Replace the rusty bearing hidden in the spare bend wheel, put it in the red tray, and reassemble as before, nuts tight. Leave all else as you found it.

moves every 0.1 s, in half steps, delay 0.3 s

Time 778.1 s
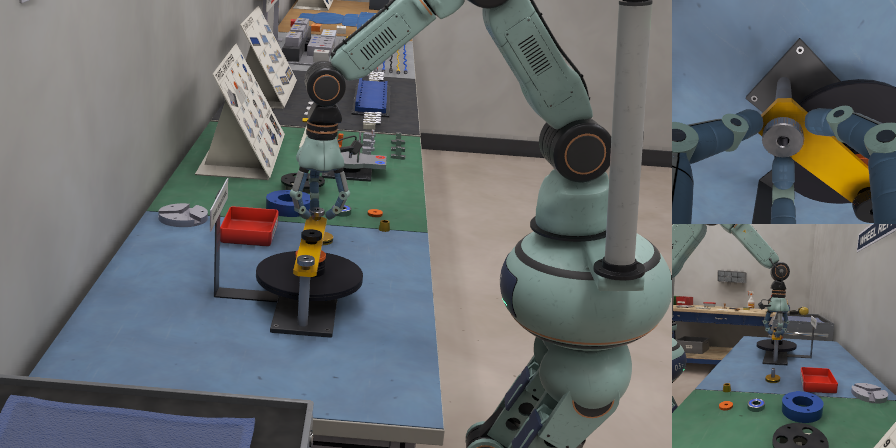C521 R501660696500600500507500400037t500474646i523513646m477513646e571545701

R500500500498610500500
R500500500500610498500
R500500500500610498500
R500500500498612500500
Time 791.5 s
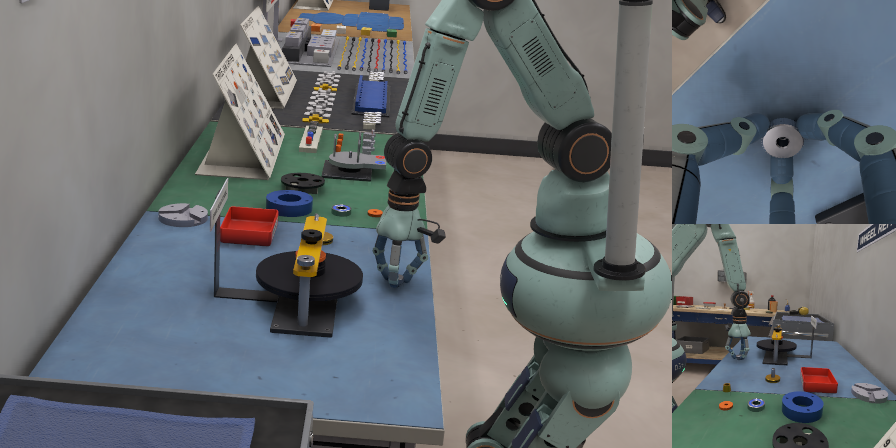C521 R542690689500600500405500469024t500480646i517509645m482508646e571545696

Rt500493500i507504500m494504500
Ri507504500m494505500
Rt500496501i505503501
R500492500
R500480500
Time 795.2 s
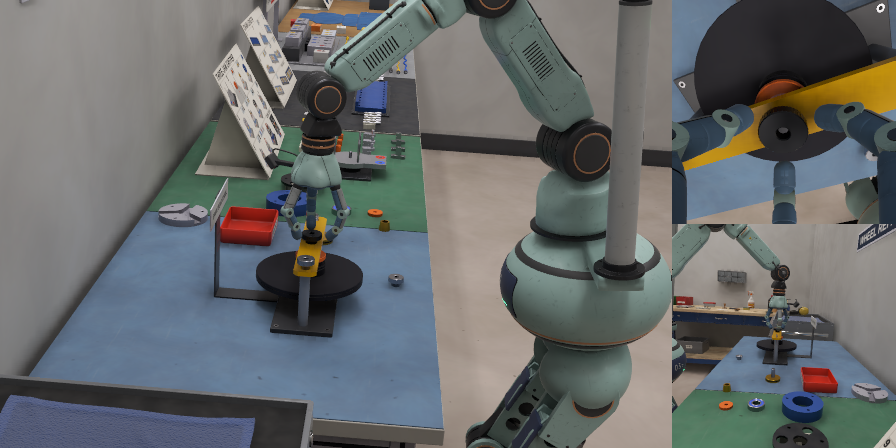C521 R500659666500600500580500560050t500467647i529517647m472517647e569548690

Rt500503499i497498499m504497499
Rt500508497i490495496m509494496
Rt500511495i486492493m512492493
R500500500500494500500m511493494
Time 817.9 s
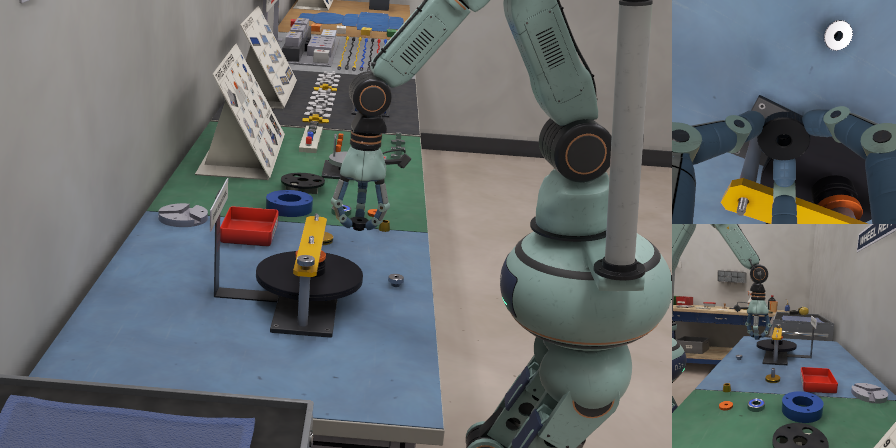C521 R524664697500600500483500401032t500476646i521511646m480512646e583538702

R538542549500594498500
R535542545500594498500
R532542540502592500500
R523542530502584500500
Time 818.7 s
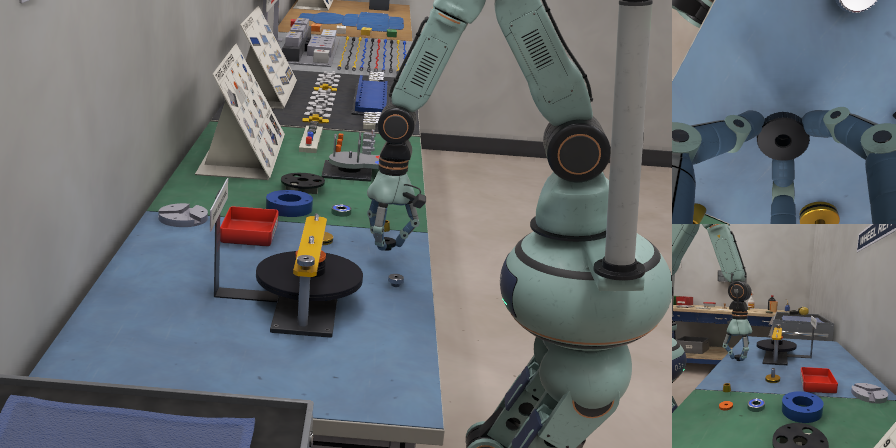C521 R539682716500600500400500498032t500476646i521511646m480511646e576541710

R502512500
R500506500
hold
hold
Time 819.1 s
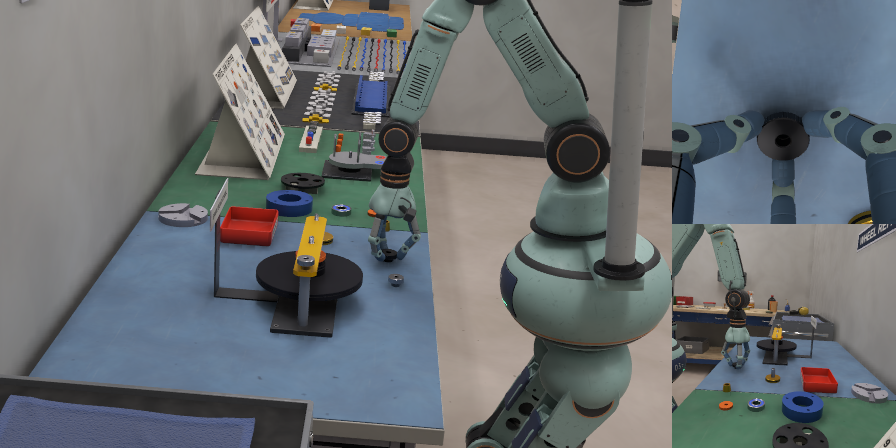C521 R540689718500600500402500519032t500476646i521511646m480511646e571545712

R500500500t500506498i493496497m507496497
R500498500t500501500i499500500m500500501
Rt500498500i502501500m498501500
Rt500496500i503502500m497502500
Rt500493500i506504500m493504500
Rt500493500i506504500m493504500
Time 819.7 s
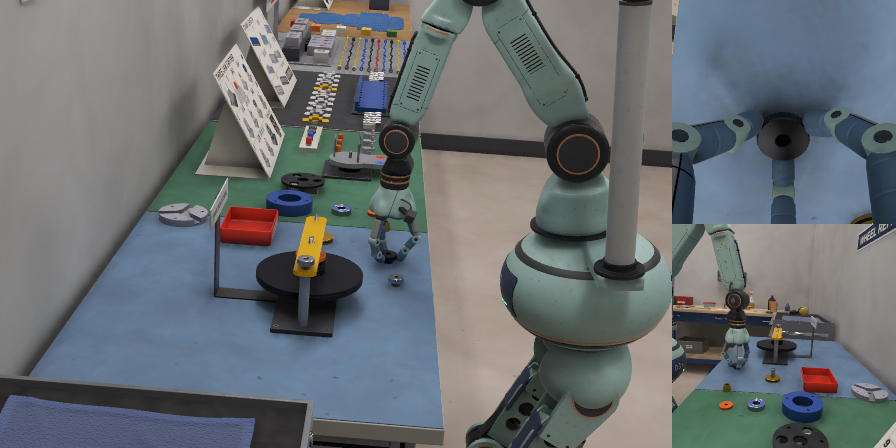C521 R540689718500600500402500519033t500475646i521512646m479512646e571545712

Rt500496500m495503500
hold
hold
hold
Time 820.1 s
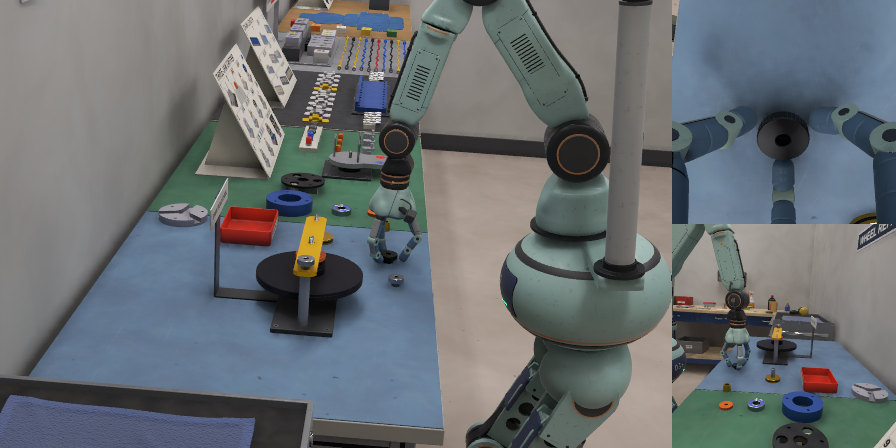C521 R540689718500600500402500519047t500468646i527515646m473515646e571545712

hold
R500486500
R500470498500502500500t500503500i498499500m503499500
R495456487500512500500i496498499m505498499
R487446470500524500500i498499500m502499500
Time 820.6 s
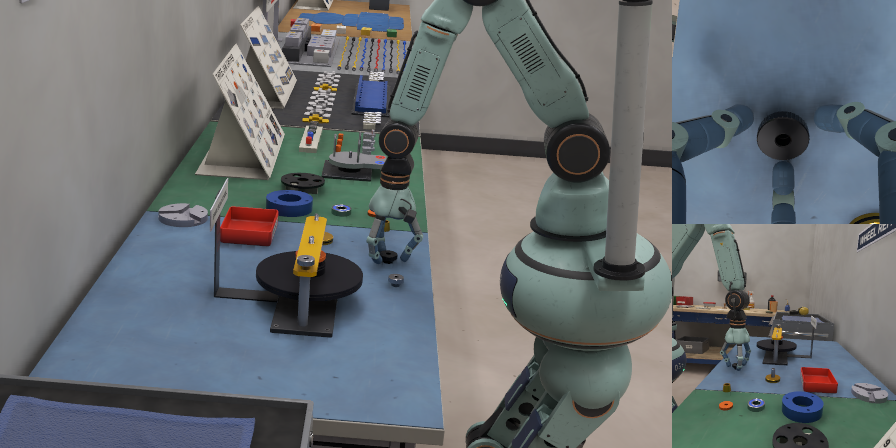C521 R540689718500600500402500519051t500467646i529517646m471516646e571545712

R474442450500538500500t500504499i495497499m505497499
R464444432500550500500t500499500i501501501m499500500
R460446421498556500500t500504499i495497499m506497499
R456450416498558500500t500499501i502501501m498501501
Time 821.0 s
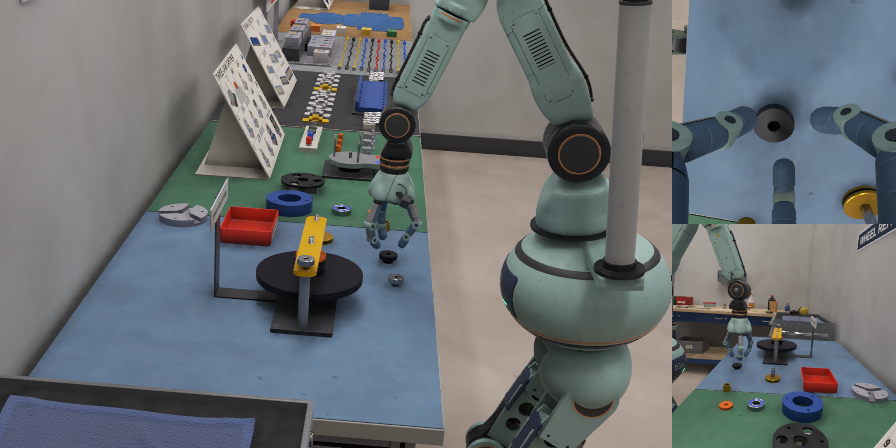C521 R538679713500600500405500531044t500469646i526515646m474515646e578540709

R456452416498558498500
R456452414498558498500
R456456414498558500500
R456458414498558500500
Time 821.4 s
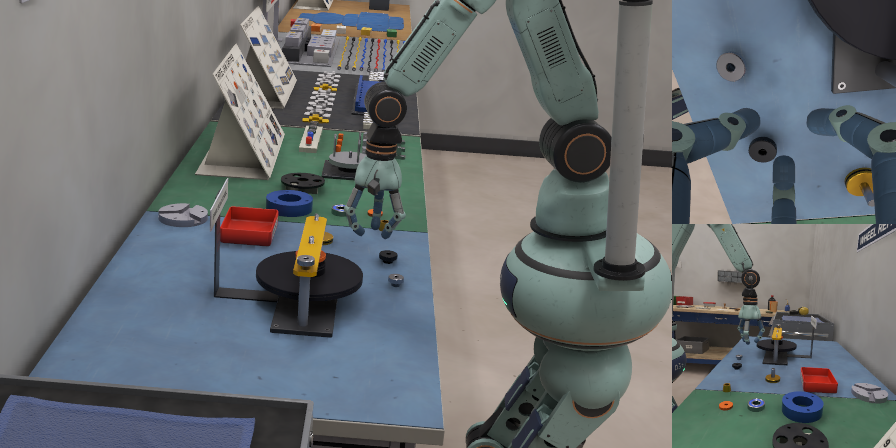C521 R529667696500600501426499567041t500471646i524514646m476514646e584537703

R455462412498558500500
R453464410498558500500
R453468410498556500500
R453472408498558500500
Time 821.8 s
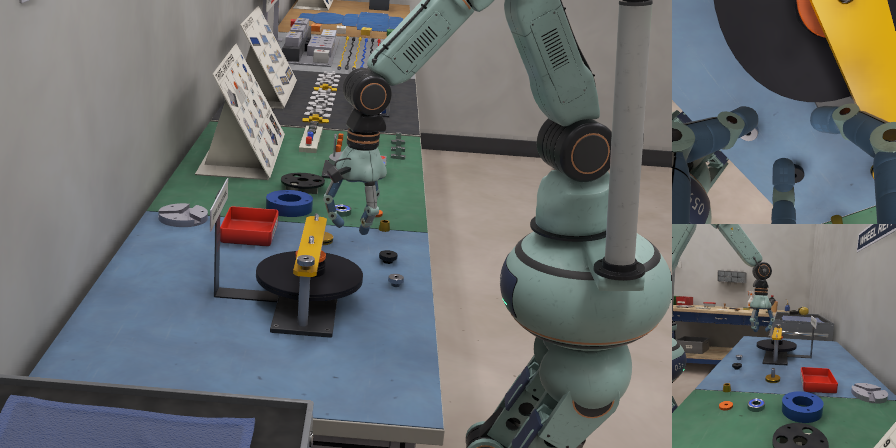C521 R519658678500600501461499592044t500470647i526515646m474515647e583538697

R453474408498558500500
R455476412498556500500
R460482421498556500500
R463488428498558500500
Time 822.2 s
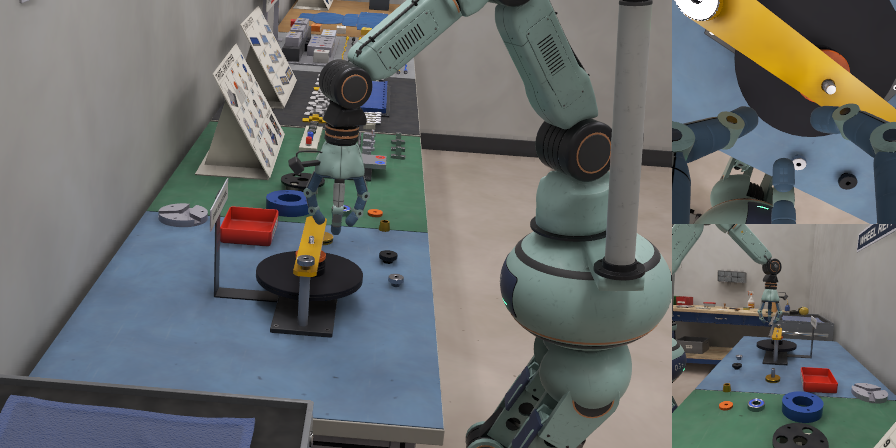C521 R509651658500600501503499600044t500470647i526515646m474515647e577542689

R470500441498558500500
R478510456498556500500
R486518474498544500500
R493518489500528502500
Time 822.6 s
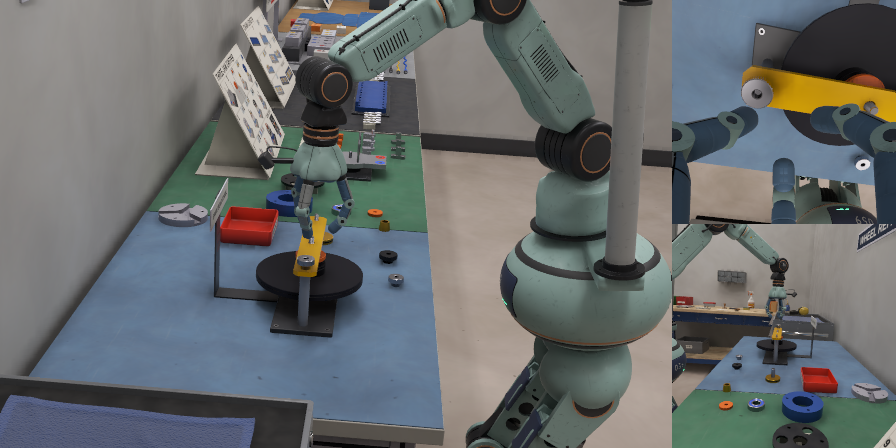C521 R500647641500600500544499590044t500470647i526515646m474515647e570549681

R500512498500514502500
hold
hold
hold
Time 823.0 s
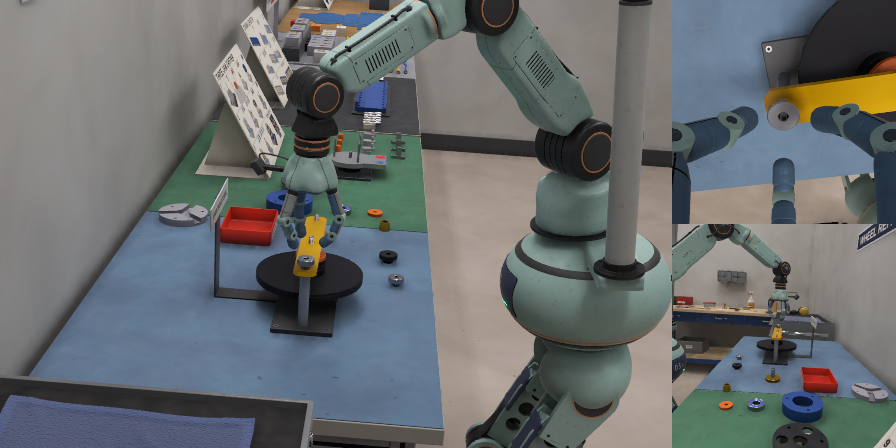C521 R497651636500600501568500574044t500470647i526515646m474515647e567554676

R500510500500498500500t500501500i499500500m501500500
R500522500i499499500
R500532500500498500500
R502534500500496500500
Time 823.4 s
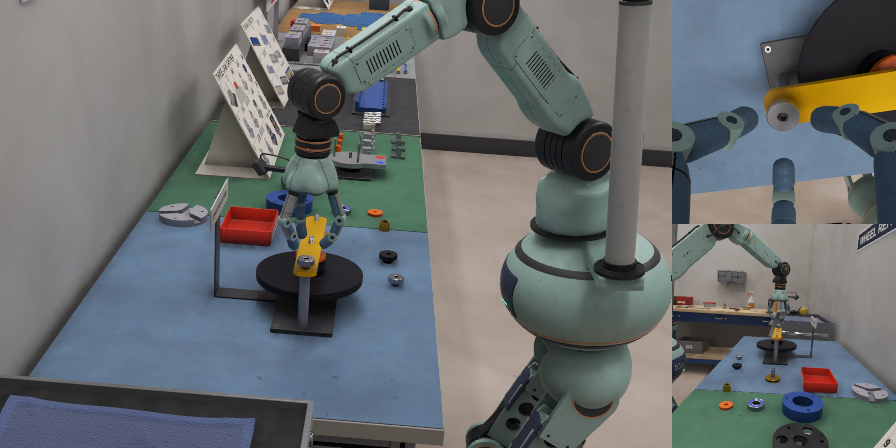C521 R498651636500600500568500573044t500470647i526515646m474515647e567553677

R502530500
R500520500t500505500i495497500m505497500
R498512500i491495500m509495500
R500508500t500505500i496498500m504497500
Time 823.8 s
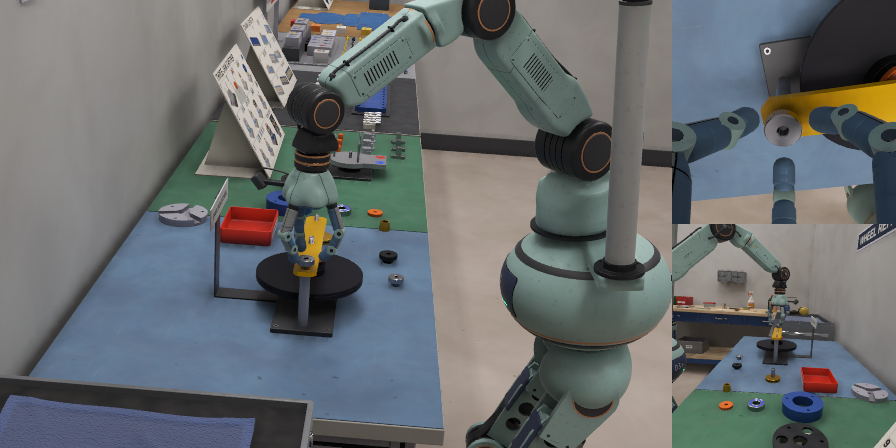C521 R498658636500600500566500575043t500471647i526515646m475515647e565555676

Rt500505500i496498500m505497500
R500502500t500501500i499500500m501499500
Rt500504499i494496498m506496498
Rt500507497i489494495m511494495
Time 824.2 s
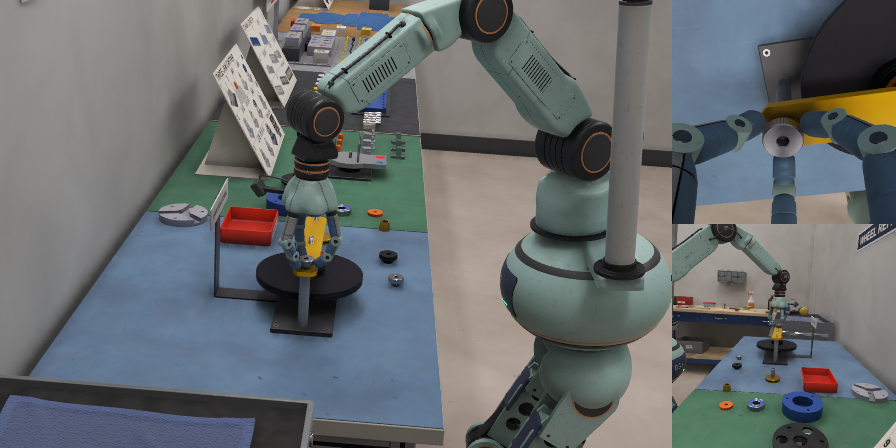C521 R498660636500600500566500575030t500476647i520511647m480511647e564556675

R500500500500494500500t500508496i489494495m512494494
R500500500500456500500t500508496m512494494
R500500500500414500500i490494495
R500498500500394500500t500507497
R500498500500392500500t500509497i488493494m513493494
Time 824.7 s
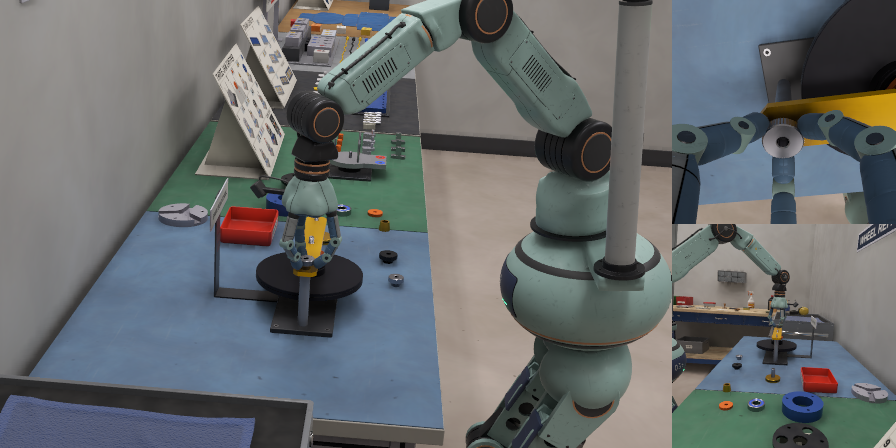C521 R498661636500600500562500579025t500479646i517510646m482510646e564556675

R500498500500392500500t500510496i487492493m514492493
R500498500500390500500t500511495i485491492m516491492
R500500500500392502500
R500498500500392502500
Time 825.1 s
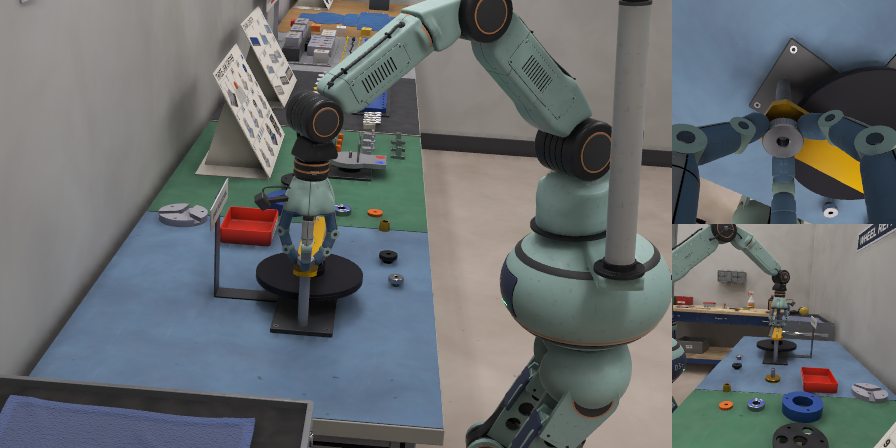C521 R498661636500600500489500599024t500479646i517510646m483510646e564556675

R502498500502392500500m516492492
R502500500502392500500
R502498502500392500500
R500498502500390500500
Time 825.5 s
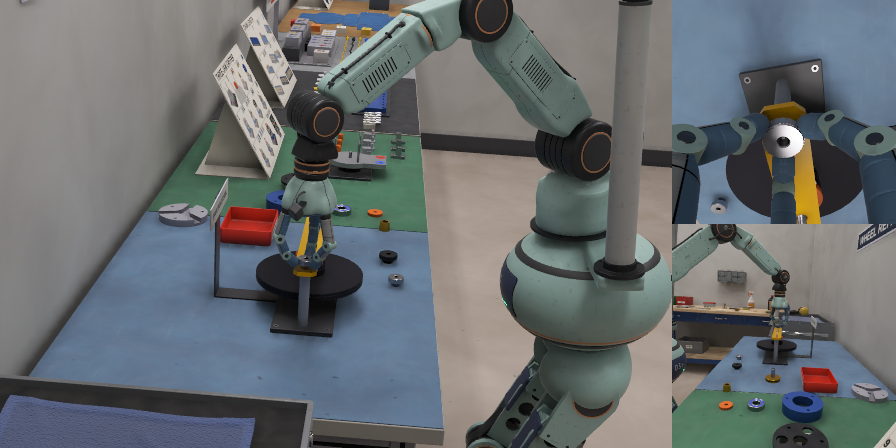C521 R498661636500600500420500560024t500479646i517510646m483509646e564556675

R500498500500392500500
R502498502500392500500
R502498502502392502500
R500498502502392502500
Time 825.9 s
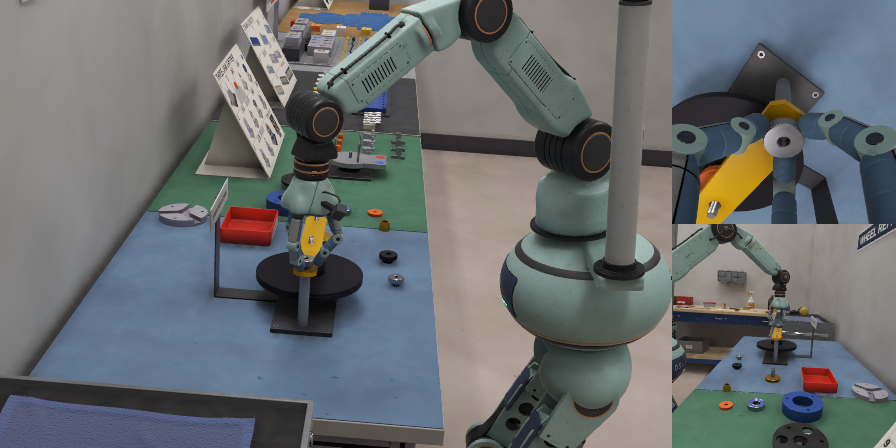C521 R498661636500600500401500483024t500480646i517510646m483510646e564556675

R500498502500392500500
R500498502500392500500
R500498502502392500500
R500498502502390502500
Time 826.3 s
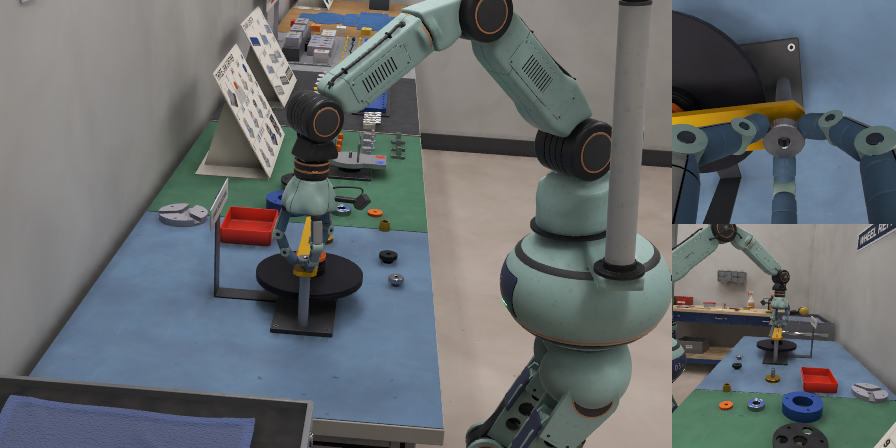C521 R498661636500600500444500417024t500480645i517510646m483510646e564556675

R500498502500390502500
R500498502500392500500
R500498502502392500500
R500498502502392502500
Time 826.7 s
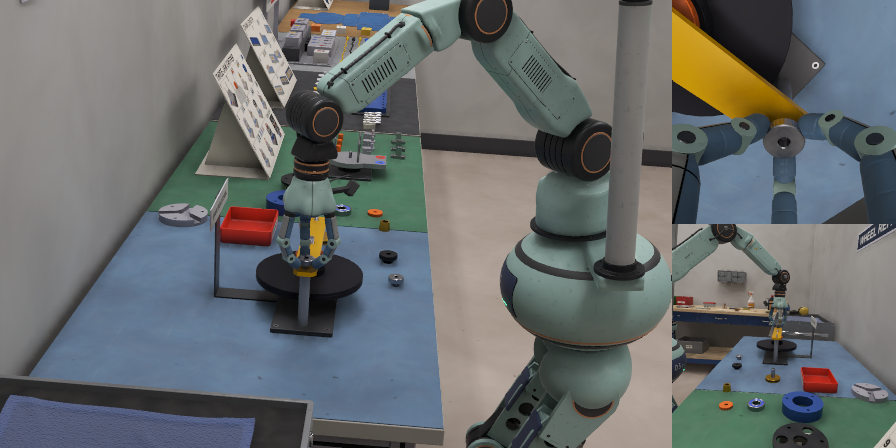C521 R498660636500600500521500402024t500480645i517510646m483510646e564556675

R500498502500392502500
R500498502500392500500
R500498500500390500500
R500498500500400502500t500508497i489493494m513493494
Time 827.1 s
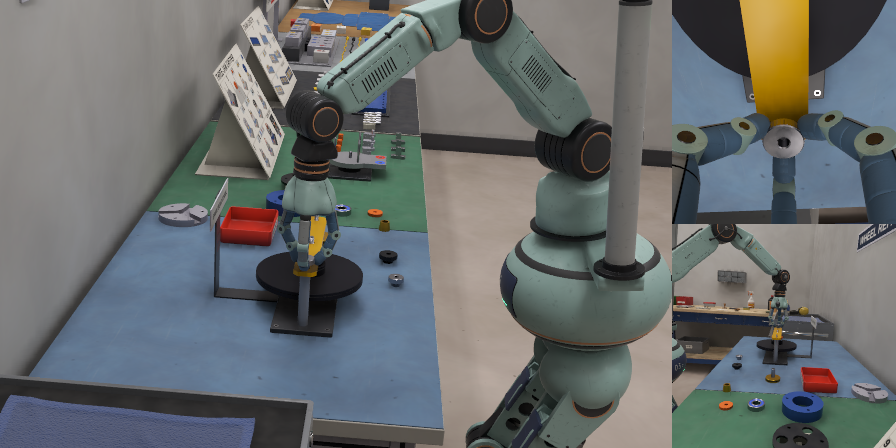C521 R498660636500600500586500448024t500480645i517510646m483510646e564556675

R500498502500452502500t500503499i496498498m504498498
R500498502500512500500t500499500i501501500m499501500
R498500500500564500500t500497500i503502500m497502500
R498500500500596500500t500496500i504503500m496502500
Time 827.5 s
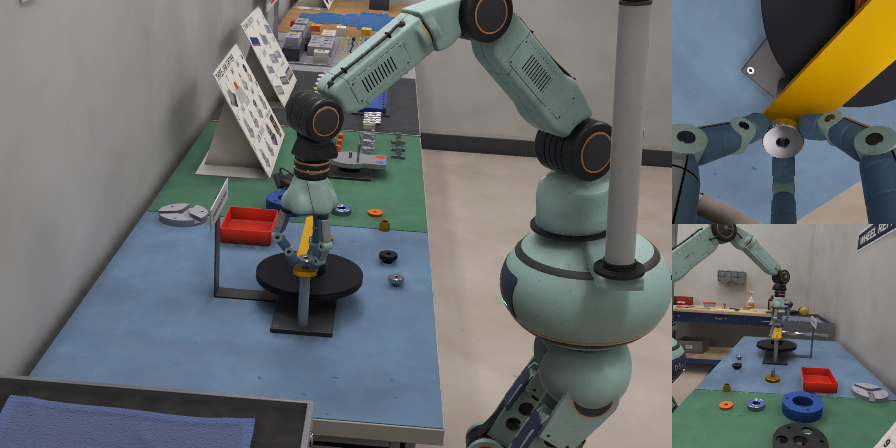C521 R498660636500600500598500519024t500479646i517510646m482510646e564556675

R500500500500608500500t500494500i506504500m494503500
R500500500500610498500t500497500i505502500
R500500500498612498500m498501500
R500500500500612500500t500499501
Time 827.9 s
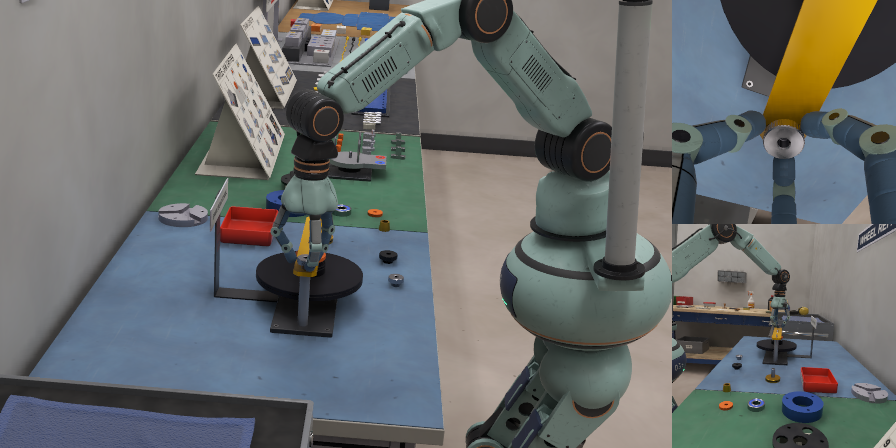C521 R498660636500600500595500468033t500475646i520512646m479512647e564556675

R500500500500610500500
R500500500500610500500i500500501
R500500500500610500500
R500500500498612498500
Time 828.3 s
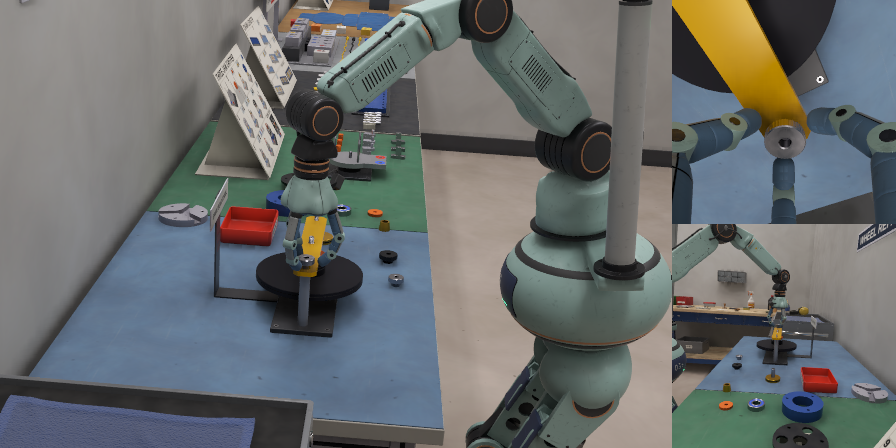C521 R498660636500600500540500408040t500472647i524514646m475514647e564556675

R500500500498612498500
R500500500500610500500
R500500500500610500500
R500500500498612500500
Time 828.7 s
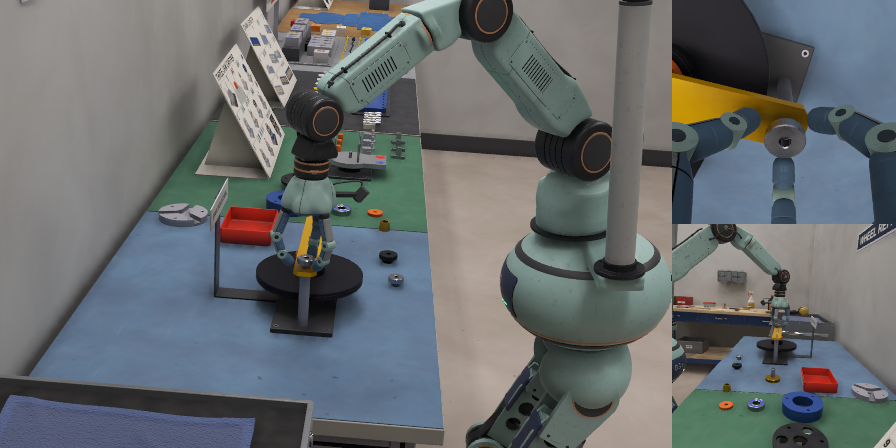C521 R498660636500600500459500409040t500472647i524514647m476514647e564556675

R500500500498612500500
R500500500500610498500
R500500500500608498500
R500500500500610500500
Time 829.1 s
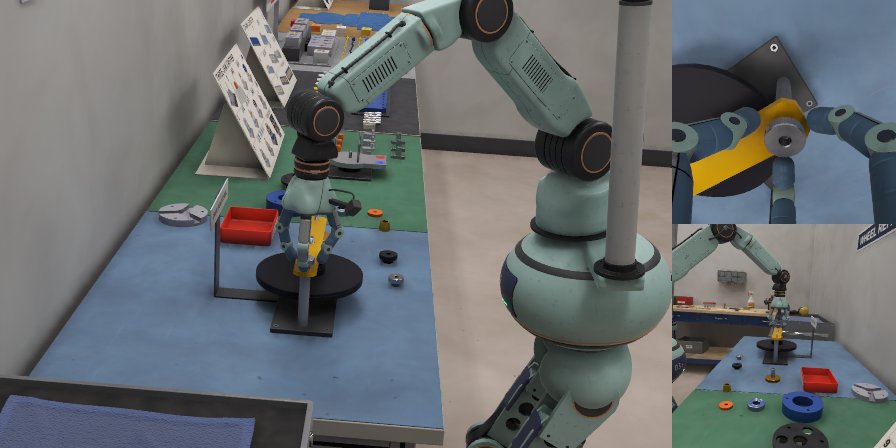C521 R498660636500600500405500470040t500472647i524514647m476514647e564556675

R500500500498612500500
R500500500498612500500
R500500500500610500500
R500500500500610500500t500506500i495497500m505498500
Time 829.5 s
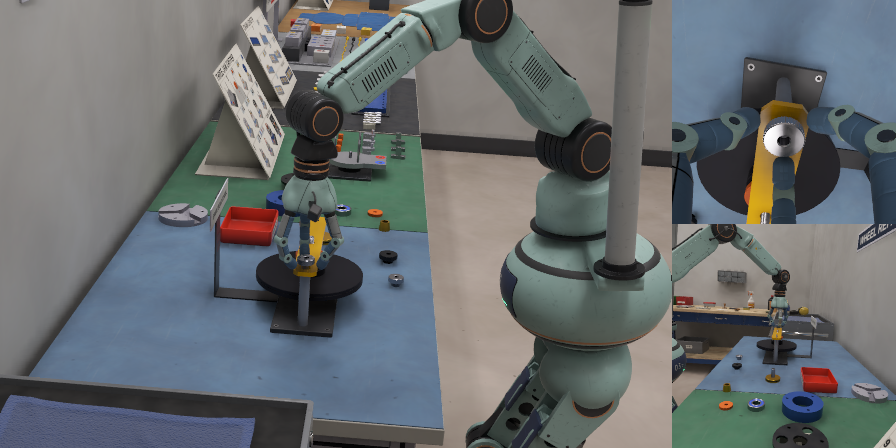C521 R498660636500600500413500549040t500472647i524514647m476514647e564556675

R500500500500610500500
R500500500498612500500t500506500i495497500m505497500
R500500500498612500500i498499499
R500500500500606498500t500505498i494497498m505497498
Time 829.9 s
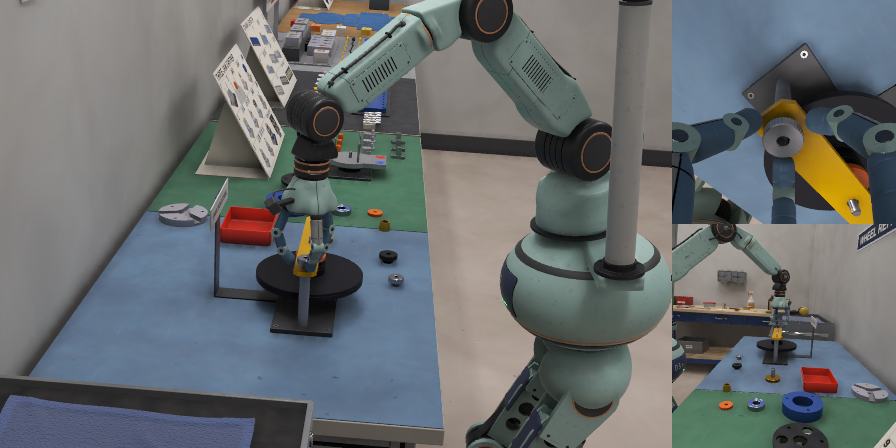C521 R498660636500600500478500597035t500475647i522512647m478513647e564556675

R500500500500580498500t500510496i489494495m511494495
R500500500500550500500t500514493i484491491m516491491
R500500502500524500500t500513494
Ri485492492m514491492
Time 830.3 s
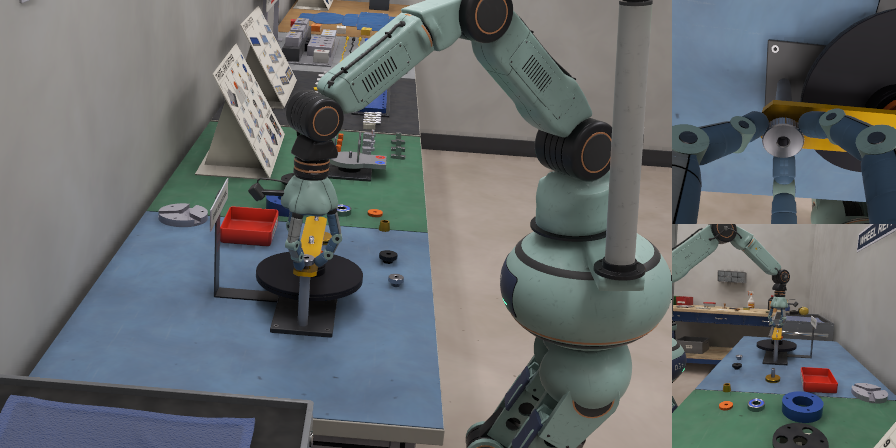C521 R498660636500600500554500584026t500479647i518510646m482511646e564556675

hold
R500498500
R500498500500492500500
R500498500500456502500
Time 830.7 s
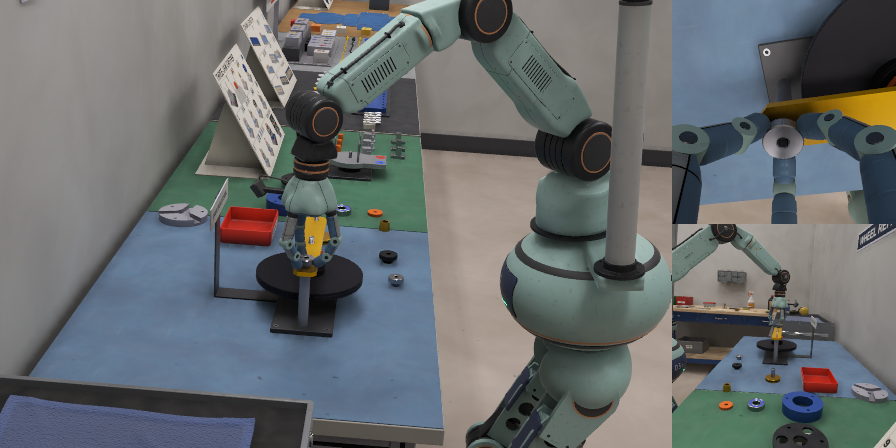C521 R498660636500600500567500575024t500480646i517509645m483510646e564556675

R500498502500416502500
R500498502500396500500
R500498500502392500500
R500498500502392500500
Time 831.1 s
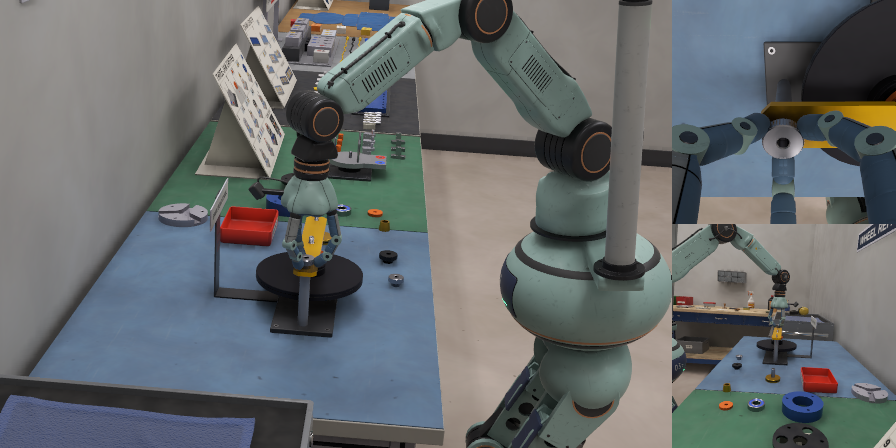C521 R498660636500600500548500588024t500480646i516510645m482509646e564556675

R502498502500390500500
R502498502500392500500
R500498502500392502500i487490493m514493493
R500498502500392500500
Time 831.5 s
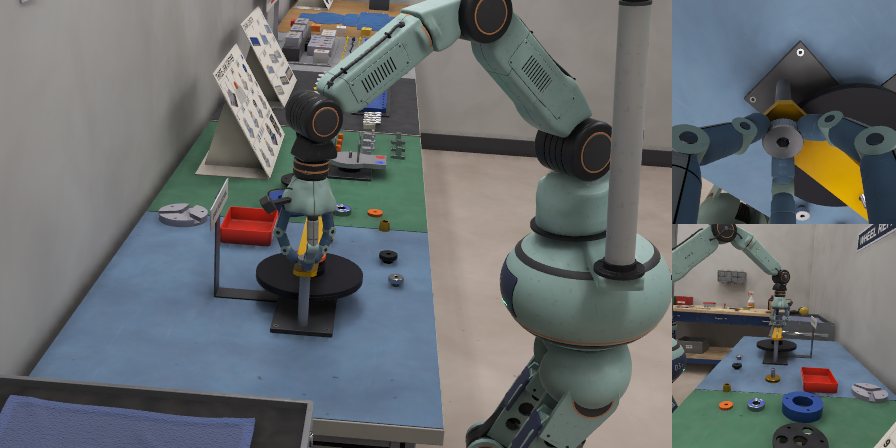C521 R498660636500600500470500595024t500480646i516510645m482509646e564557675

R500498502500392500500
R500498502500390500500
R500498502502390502500
R500498502502392502500i485491492
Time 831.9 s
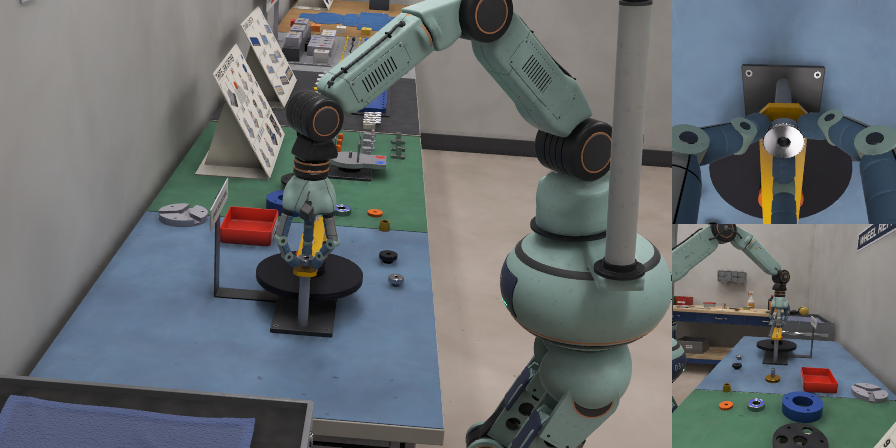C521 R498660636500600500410500544024t500480646i517510646m483510646e564556675

R500498502500390500500
R500498502500392500500
R500498502502392500500
R500498502502390502500
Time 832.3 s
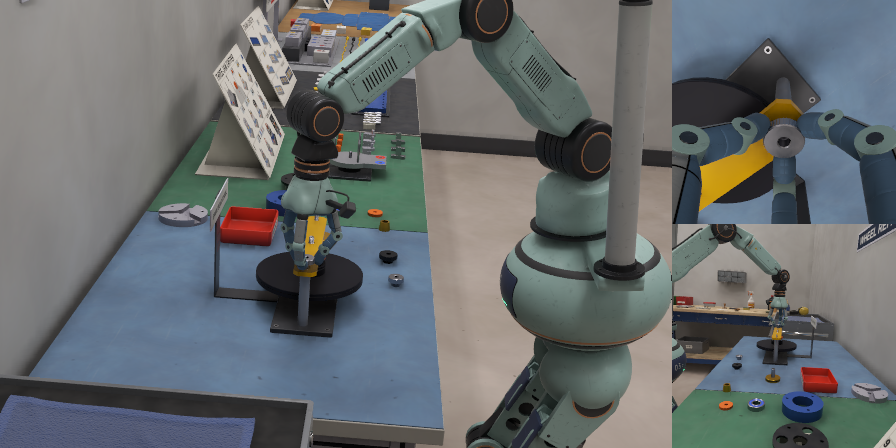C521 R498660636500600500406500465024t500480646i517510646m483510646e564556675

R500498502500390502500
R500498502500390500500
R500498502502392500500
R500498500502392500500
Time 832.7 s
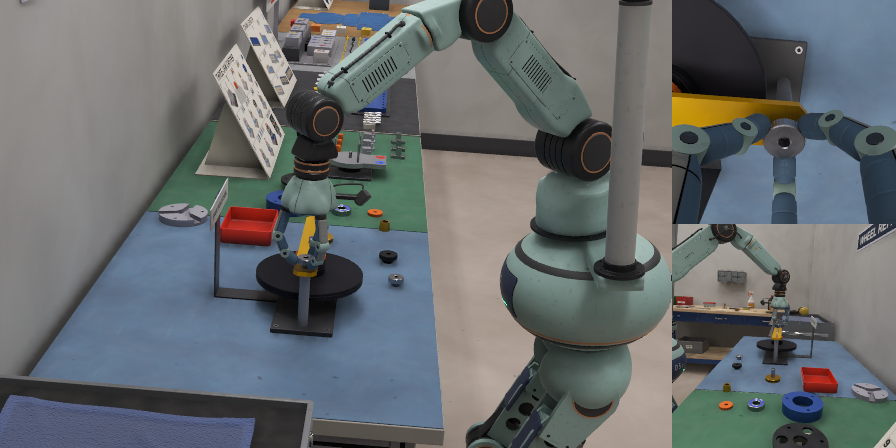C521 R498660636500600500462500408024t500480646i517510646m483510646e564556675

R500498500500392502500
R500498502500392502500
R500498502500390500500t500511495i486489491m515492492
R500498500502390500500
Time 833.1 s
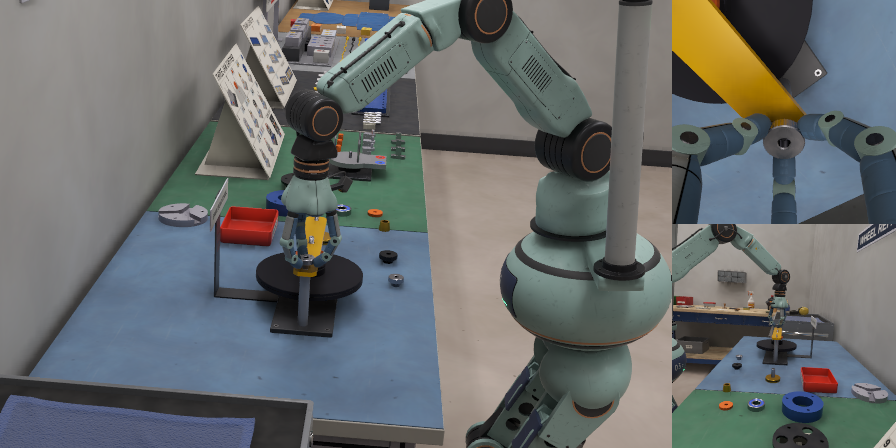C521 R498660636501600500541500409024t500481646i517510646m482510646e564556675

R500498500500390502500
R500498500500392502500
R500498500500402500500t500508497i490492495m512494495
R500498500500452500500t500503499i496497499m504498499
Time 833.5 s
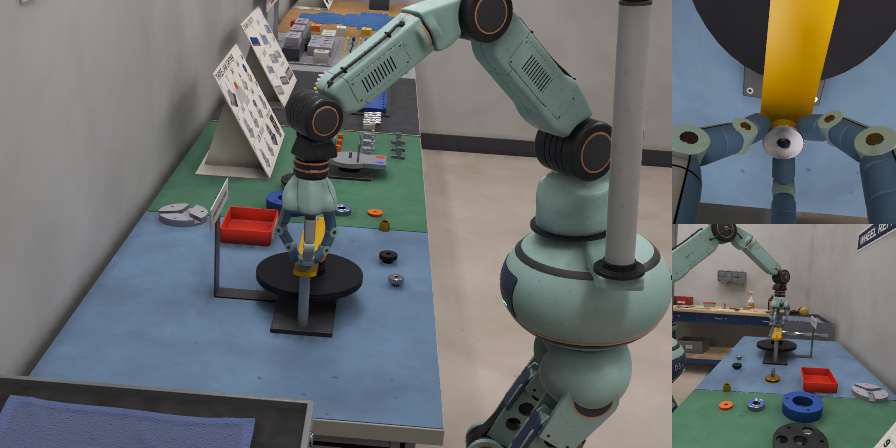C521 R498660636500600500594500467024t500480646i516510646m482510646e564556675

R500498500500512500500t500499500i501501500m499501500
R500498500500562500500t500497500i502502500m497502500
R500500500500594500500t500496499i504503499m496502499
R500500500500610500500t500494500i505504500m495502500
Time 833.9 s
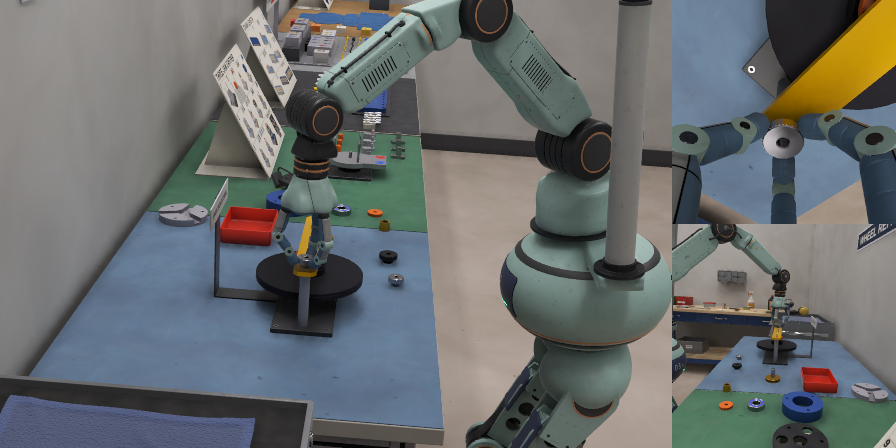C521 R498660636500600500599500516025t500479647i517510646m482510646e564556675

R500500500500612500500i505503500
R500500500500610498500i503501501
R500500500498610498500
R498500500498612500500
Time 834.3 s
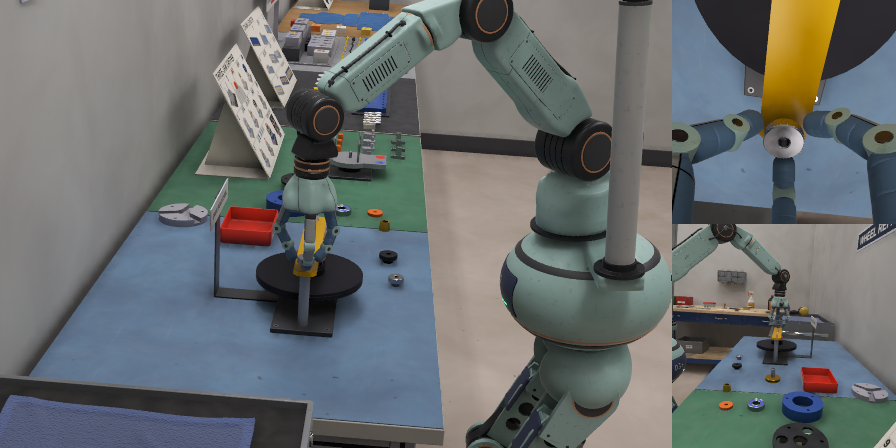C521 R498660636500600500586500449036t500474646i522513646m477513646e564556675

R500500500500612500500
R500500500500612498500
R500500500500610498500
R500500500500610500500
